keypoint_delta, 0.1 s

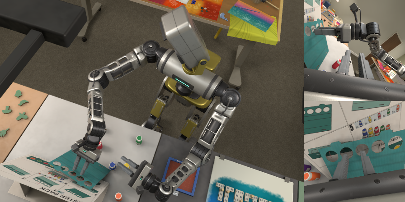R -227 1098 279, -36 68 -64, -87 0 49, 29. L -40 1029 299, -82 0 57, 48 -53 70, 20. Base. Camera 1240, 7 86 50, 100 -8 0

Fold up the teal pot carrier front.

R498505495 L500500500 B500500500
